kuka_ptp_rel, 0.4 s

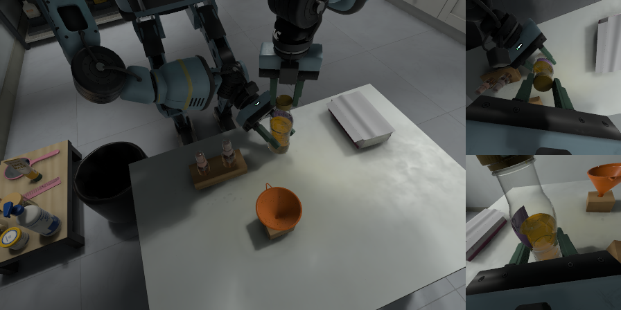R joints 91 1 -111 84 -24 -69 -76, 515 131 55, 84 38 -38, 41 -91 0, 49. L joints 121 34 -94 109 79 -83 -135, 504 128 178, -1 0 -100, 51 86 -1, 37. Torso joints 163. Base. Camera 862 -95 565, -56 14 -82, 35 93 -8

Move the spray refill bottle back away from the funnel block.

R: GRIP(44.5)
L: PTP_REL {A1 0.40, A2 -0.10, A3 -0.51, A4 0.00, A5 0.03, A6 0.38, A7 -11.60}
L: GRIP(31.2)
